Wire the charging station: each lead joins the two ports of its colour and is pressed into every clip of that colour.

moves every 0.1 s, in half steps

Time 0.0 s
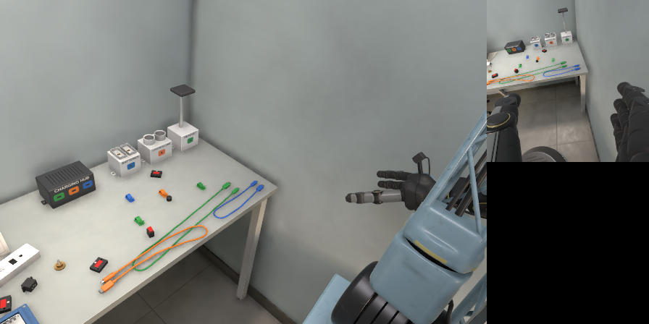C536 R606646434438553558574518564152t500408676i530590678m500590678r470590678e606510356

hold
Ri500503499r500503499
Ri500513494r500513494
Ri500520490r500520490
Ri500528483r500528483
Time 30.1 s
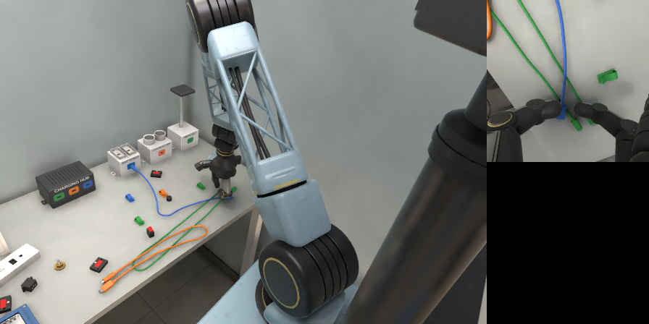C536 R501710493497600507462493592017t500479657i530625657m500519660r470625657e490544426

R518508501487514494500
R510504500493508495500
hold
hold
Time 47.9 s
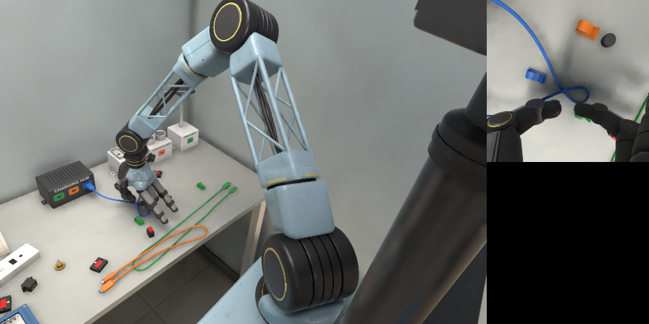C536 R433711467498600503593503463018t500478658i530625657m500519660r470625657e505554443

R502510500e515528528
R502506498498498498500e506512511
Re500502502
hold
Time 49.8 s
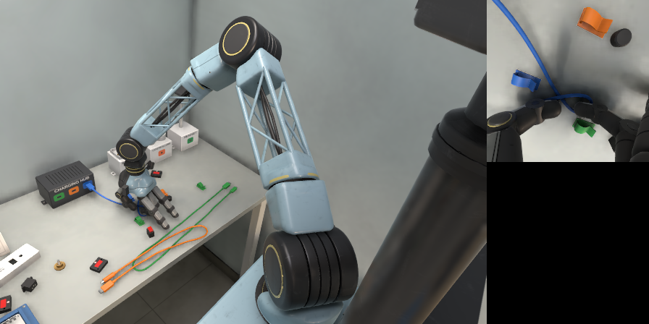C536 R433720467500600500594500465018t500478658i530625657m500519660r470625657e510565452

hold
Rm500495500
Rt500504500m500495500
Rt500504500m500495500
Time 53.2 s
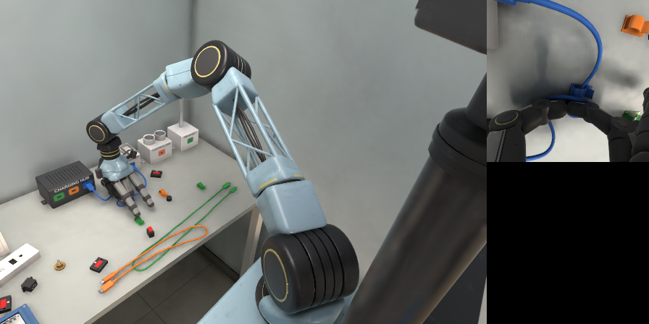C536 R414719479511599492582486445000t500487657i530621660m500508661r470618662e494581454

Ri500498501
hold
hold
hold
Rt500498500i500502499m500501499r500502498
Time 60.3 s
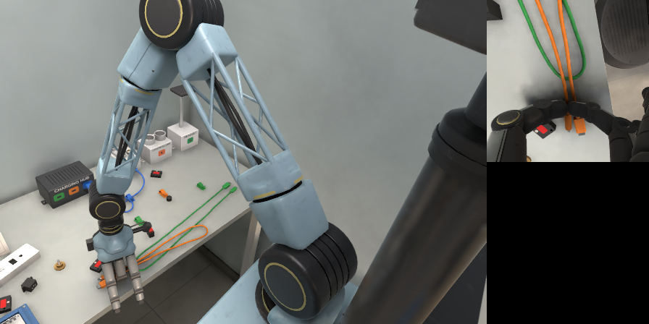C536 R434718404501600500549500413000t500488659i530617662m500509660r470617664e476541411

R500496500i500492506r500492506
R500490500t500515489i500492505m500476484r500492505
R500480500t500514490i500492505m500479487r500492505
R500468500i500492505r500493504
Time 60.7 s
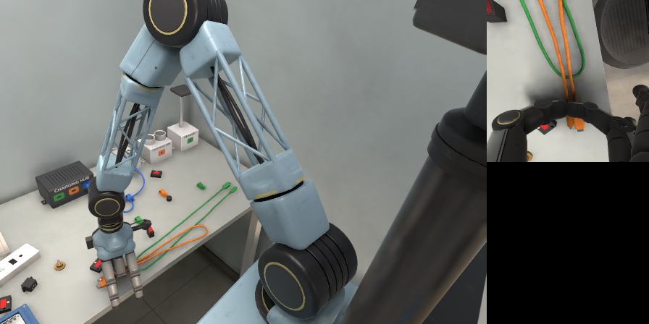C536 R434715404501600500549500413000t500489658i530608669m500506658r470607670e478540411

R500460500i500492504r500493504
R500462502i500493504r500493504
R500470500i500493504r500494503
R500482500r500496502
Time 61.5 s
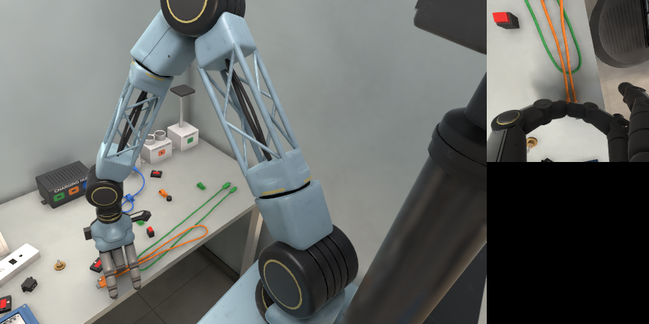C536 R434707404500600500549500413000t500488658i530590678m500506658r470591678e485535411

R498502498498498500500t500499498i500498501m500502500r500498501
R493504493498494500500t500494499i500515493m500508501r500515493
R488506486498484498500t500489501i500523489m500513502r500524487
R480510475495474497500t500489501i500524486m500514502r500531480
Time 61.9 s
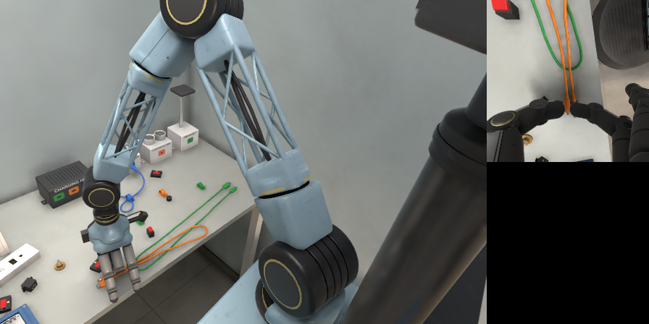C536 R432708402501600499555498417012t500481657i530605671m500516659r470606671e484536412

R473514470493468497500t500493501i500516490m500509501r500521486
R470516466493466495500t500497500i500515489m500503500r500514489
R470514464493464495500
R470514464495466495500t500501500i500508494
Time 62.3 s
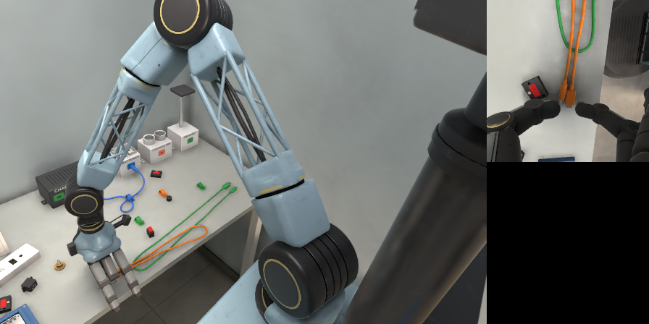C536 R426711395506600495574492433022t500476657i530622659m500521660r470624658e481543418

R475512472495472497500m500499500
R482508479497480496500
R492504489498488498500
Rt500501500m500499500
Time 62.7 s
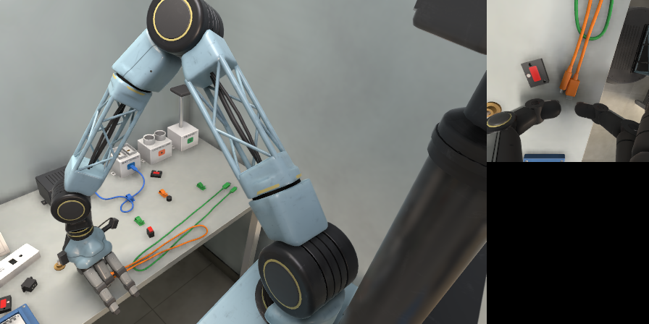C536 R423713391509599494582490444020t500477658i530625657m500521660r470624657e477548420

R500500500
hold
hold
R502502500502500502500t500496500m500504500
R504504497503500504500t500495500m500505500
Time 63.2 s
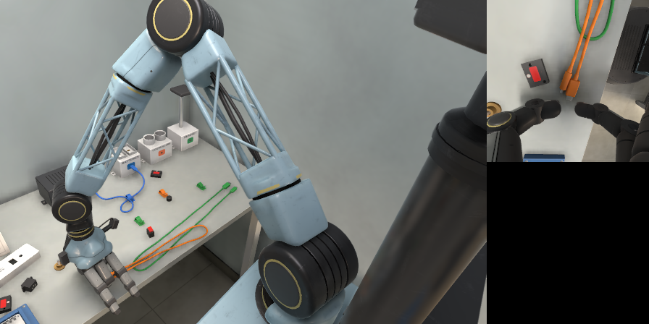C536 R423713391508600495582491443022t500477658i530625657m500522660r470624657e477548419

R505510495506500509500
R510512496508500511500
R507508495508500509500
R505506495505500507500
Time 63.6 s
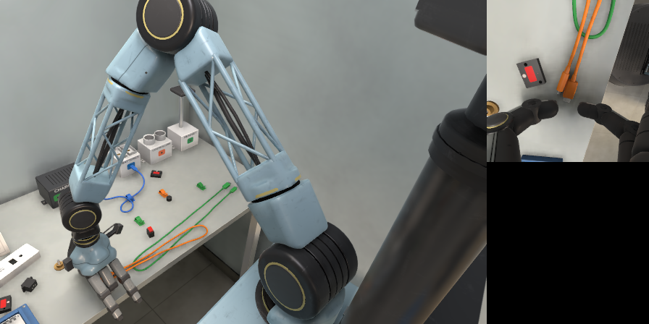C536 R424715390501600499582498443028t500473657i530625657m500525660r470624657e474545413

R502506500
R502508500
R500512500
R500514500e491512506
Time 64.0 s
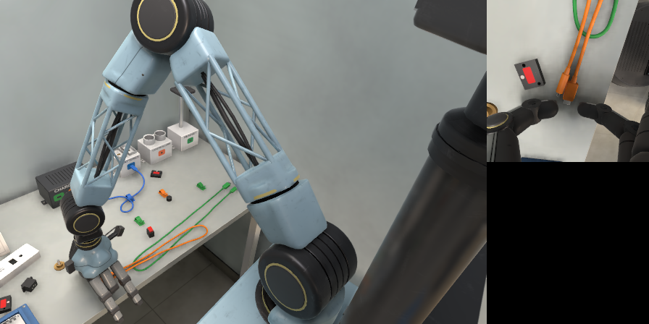C536 R424718390500600500582500443028t500473658i530625657m500525660r470624657e472544410

R500514500
R502510502
R504504497
R507500495
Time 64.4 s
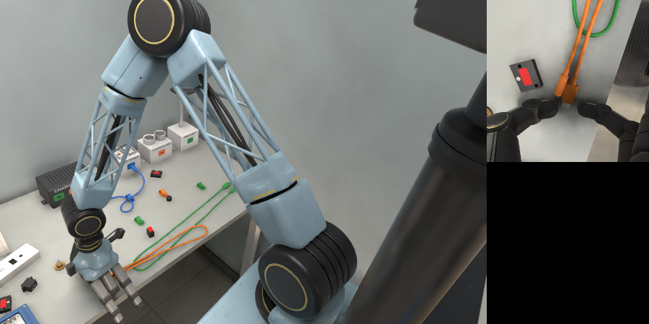C536 R425719390500600500582500443028t500473658i530625657m500525660r470624657e471546411

R513500494
R519500491
R522498486
R526498486
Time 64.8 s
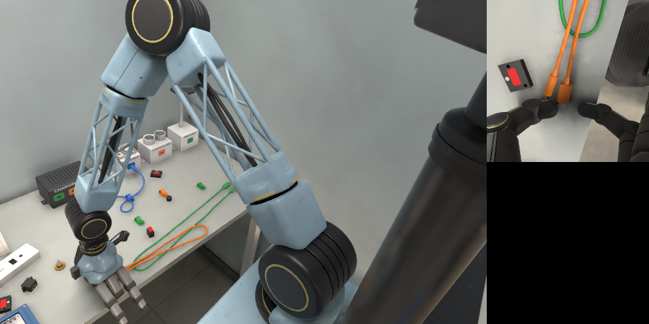C536 R429719388500600500582500443028t500473658i530625657m500525660r470624657e471544408

R526498488
R520494488
R513486494
R506480501500504498500t500503500m500499500
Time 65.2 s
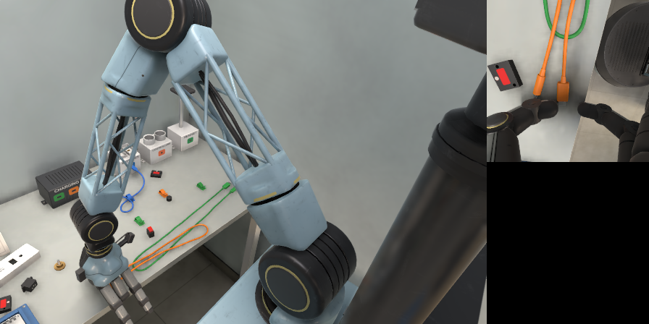C536 R432717386500600500582500443028t500473658i530625657m500525660r470624657e471541405

R502480512497510496500t500506500m500495500
R500482522497518496500
R499486533495526495500m500495500
R501490540493532493500t500500499m500498499r500499501
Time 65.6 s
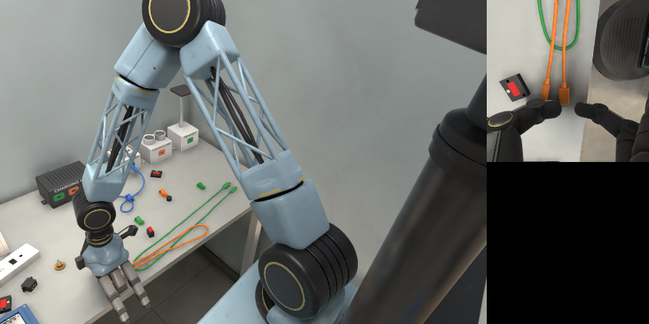C536 R432714391503600497573496431018t500479658i530625657m500520660r470624657e477541411

R502494546493536493500t500503498i500497503m500493496r500495505
R502494546493536493500t500500501i500500499m500499500r500501500
R501492542493534493500t500501500i500499500m500497500r500499500
R503494540491530495500t500504498i500496503m500494498r500497502
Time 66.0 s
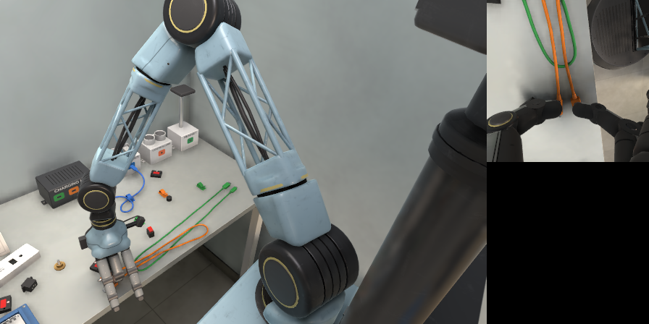C536 R433712400506599491553489416014t500479657i530623658m500516659r470621660e484543421

R503496530493522497500t500500501i500502499m500502501r500503497
R501498518496514499500t500499501r500505496
R499498508r500505496
R501500504500504500500r500505496
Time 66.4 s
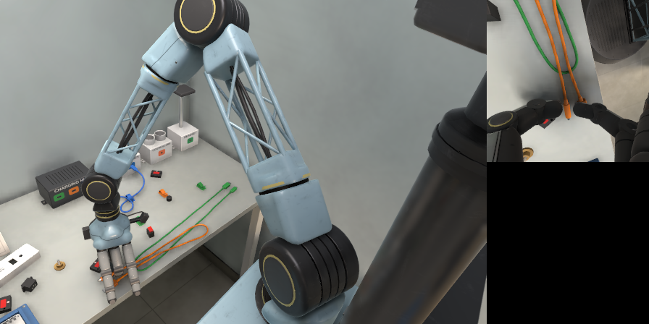C536 R433712403506599487545486412016t500479658i530625657m500518659r470623659e488545426

hold
hold
R500508500500498500500
R502514500
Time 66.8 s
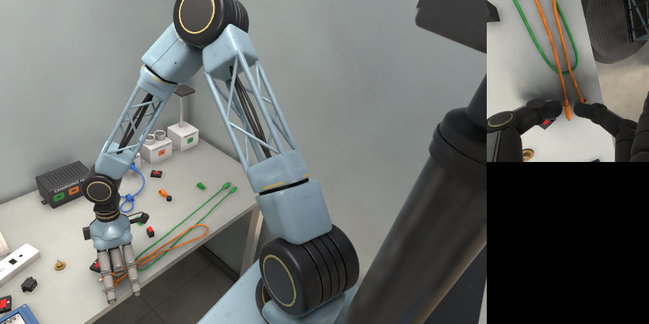C536 R433713403506599487545486412016t500479658i530624657m500519660r470623659e488545426

R500522500
R500524500
R500524500
R500518500
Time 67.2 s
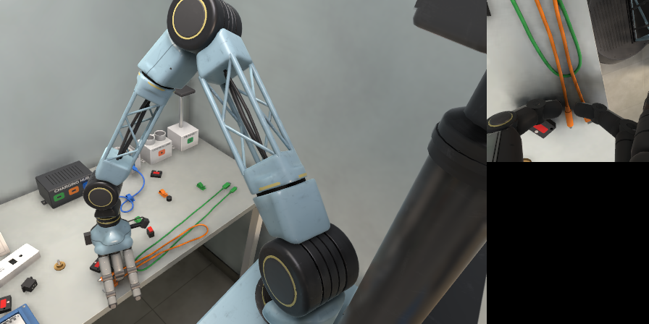C536 R433718403506599487545486412016t500479658i530624657m500519660r470623659e485548427

R500510500
R500506500
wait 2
Rt500502500m500499500
Rt500506500m500496500
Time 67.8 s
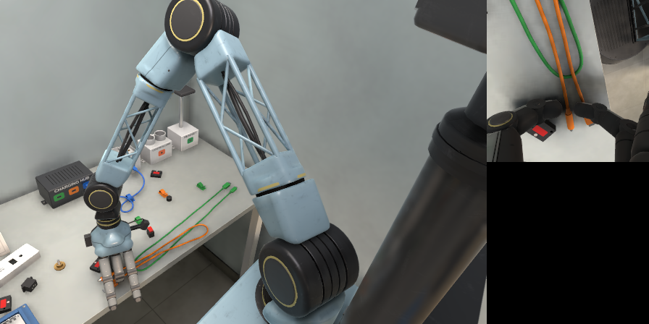C536 R433719403506599487545486412016t500479658i530624657m500519660r470623659e484549427

hold
Rm500496500
Rt500504500m500496500
Rm500496500
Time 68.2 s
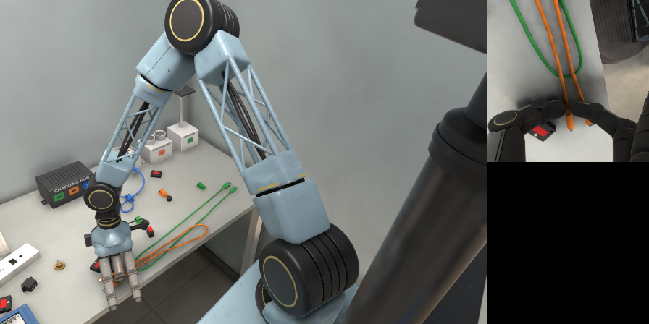C536 R433719403506599487545486412006t500485658i530624657m500514660r470623659e484549427

Rt500503500m500496501
Rt500504500m500496501
Rt500504500m500495500
R500498500t500504500m500500499
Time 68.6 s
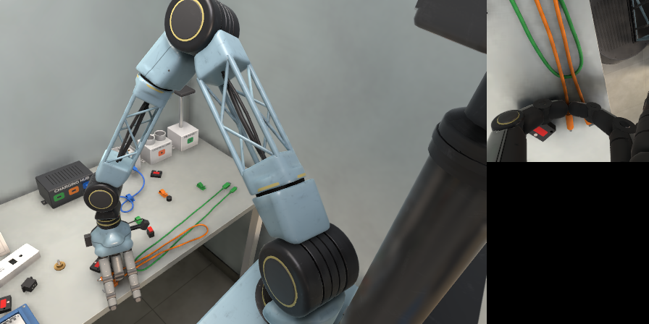C536 R433719403506599487545486412000t500488659i530624657m500510661r470623659e484549427

R500494500t500505499m500500499
R500484500t500505499
R500474500t500505499
R500464500t500502498m500494497r500501499
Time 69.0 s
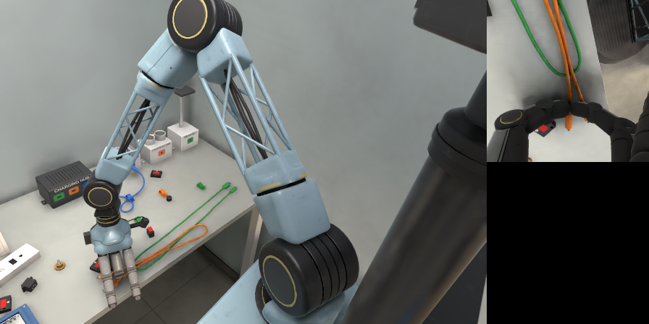C536 R433716403506599487545486412000t500491659i530624657m500513661r470623659e486547426

R500460500t500505495i500496503m500488493r500498502
R502466500t500506495i500491507m500486493r500493506
R502474500i500489508m500487493r500491508
Ri500493505r500490507
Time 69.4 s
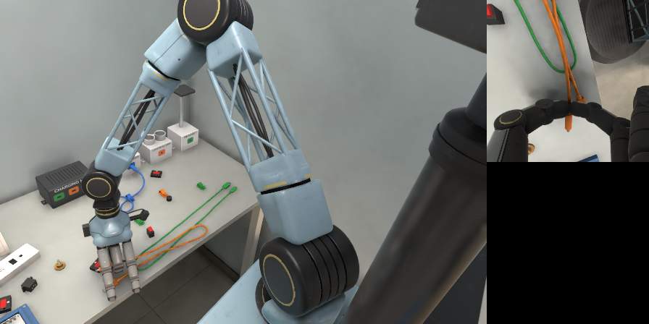C536 R433709403506599488545486412000t500491659i530612667m500512661r470617664e490543425

Ri500497502r500493505
Rt500508495m500486492r500492505
Ri500502499r500492505
R500498502t500508494m500485491r500493504
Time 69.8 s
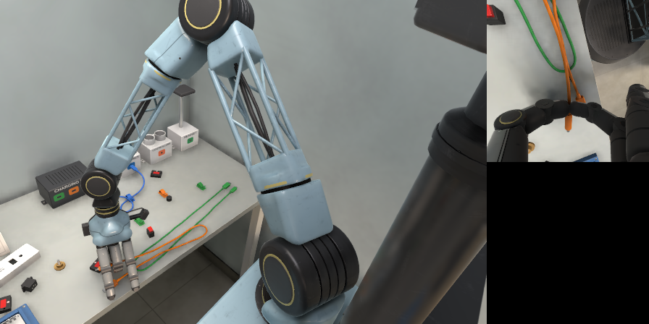C536 R433708403506599487545486412000t500491659i530605672m500512661r470606671e491543425

R500494510503502504500r500494503
R502486522505506507500t500509494r500495503
R505472542509512517500m500484491r500495502
R507460564512518522500m500484490r500496502
